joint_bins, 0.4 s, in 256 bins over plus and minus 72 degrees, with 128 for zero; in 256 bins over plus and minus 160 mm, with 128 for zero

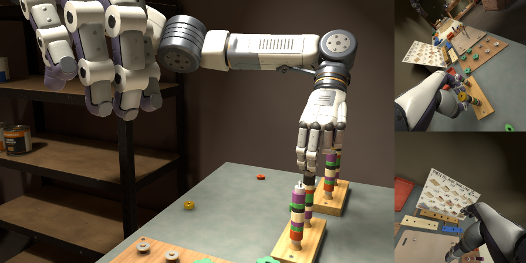R joints 79 6 -67 80 -140 94 -118, 634 53 355, 0 0 -100, 100 0 0, 96, tips 15 -12 123, 21 106 124, 4 106 125, -13 107 122, -28 104 102. L joints 46 51 -19 40 84 -95 -98, 538 541 153, 0 1 -100, -31 95 1, 23, tips 16 -27 124, 25 -66 126, 6 -66 125, -10 -43 56, -22 -42 51. Torso joints 854. Camera 870 -72 387, -70 67 -25, 69 72 0

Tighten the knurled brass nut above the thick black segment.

128 128 128 128 128 127 128 255 128 128 128 128 128 128 128 128 128 128 128 128 128 128 128 82 140 149 179 119 178 219 80 127 129 128 127 127 128 128 127 128 128 129 133 128 130 133 129
